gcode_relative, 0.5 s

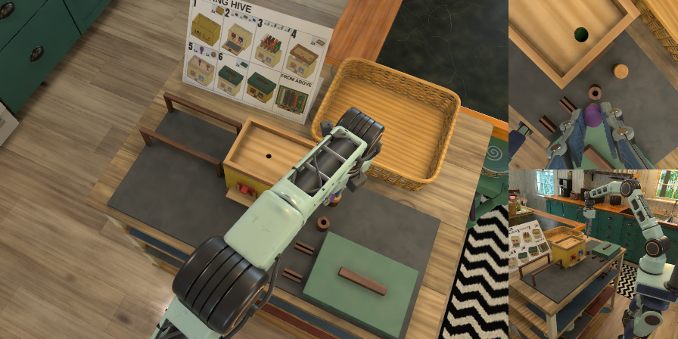R 544 -284 230, 1 0 -100, 73 -68 0, 22. Base. Camera 160 -181 1131, 41 8 -91, 18 -98 0

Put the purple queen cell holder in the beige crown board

G91 G1 X58.6 Y85.8 Z23.6 A-0.1 B-0.1 C15.4 S0.2
